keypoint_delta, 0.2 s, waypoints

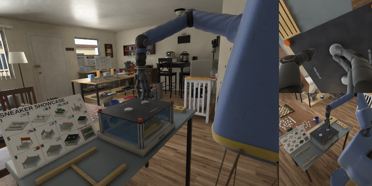R 6 259 1010, -1 100 0, 47 0 -88, 55, tips 0 -42 176, 15 36 177, -15 35 178. Base. Camera 476, -1 23 97, 100 4 0

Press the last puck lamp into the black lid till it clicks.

R500510499498501505502501497t500500500i500504500m500504500 B500500500
